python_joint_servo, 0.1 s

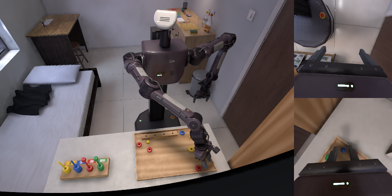R joints 93 -12 -117 42 -44 10 -63, 672 145 824, 39 32 -87, 63 -78 -1, 36. L joints 63 118 -143 130 -14 -27 74, 53 380 644, 0 0 -100, 0 100 0, 110. Torso joints 632. Base. Camera 976 -221 1697, -70 8 -71, 12 99 -1
right.servo_j([1.622, -0.214, -2.040, 0.740, -0.760, 0.183, -1.104])
right.gripper.move(0.036)
left.servo_j([1.098, 2.054, -2.502, 2.268, -0.236, -0.466, 1.288])
left.gripper.move(0.110)
torso.move(0.632)
base.move(0.000, 0.000, 0.000)

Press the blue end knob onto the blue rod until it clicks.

right.servo_j([1.623, -0.208, -2.039, 0.749, -0.760, 0.179, -1.103])
